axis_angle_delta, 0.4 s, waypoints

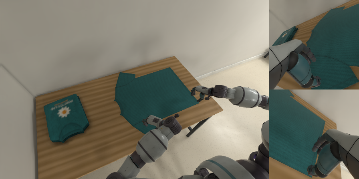R 634 -239 63, -1 0 -100, 100 5 -1, 51, tips 21 22 153, 30 94 155, 6 94 154. L 517 241 74, 1 0 -100, -80 -60 -1, 55, tips 21 -20 153, 30 -96 155, 6 -96 155. Base. Camera 198 529 1080, 55 -22 -81, -34 -94 3

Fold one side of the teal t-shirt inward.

right position: -0.2 -0.1 -1.4; rotation: -0.07 -0.81 0.58 0.5; gripper: 5.2; thumb: 0.0 0.0 0.0; index: 0.0 0.0 0.0; middle: 0.0 0.0 0.0
left position: -1.3 -2.6 -2.2; rotation: 0.00 0.06 -1.00 1.2; gripper: 5.5; thumb: 0.0 0.0 0.0; index: 0.0 0.0 0.0; middle: 0.0 0.0 0.0
